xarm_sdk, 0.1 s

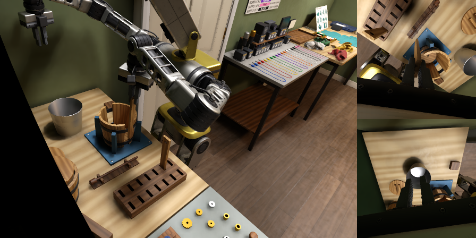R 482 -381 392, 0 0 -100, -96 -28 0, 16. L 317 76 340, 4 -6 -100, 55 -83 7, 9. Base. Camera 706 707 864, -55 -55 -62, -78 61 14
right.set_servo_cartesian([481.8, -380.9, 391.6, -180.0, 0.1, -73.8])
right.set_gripper_position(126)
left.set_servo_cartesian([317.5, 75.6, 339.9, 176.1, -0.1, 33.3])
left.set_gripper_position(69)
base.move(0.0, 0.0, 0.0)

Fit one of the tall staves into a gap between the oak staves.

right.set_servo_cartesian([481.7, -381.1, 391.6, -180.0, 0.1, -73.8])
left.set_servo_cartesian([299.9, 38.4, 362.8, 174.6, 0.1, 15.9])
left.set_gripper_position(0)
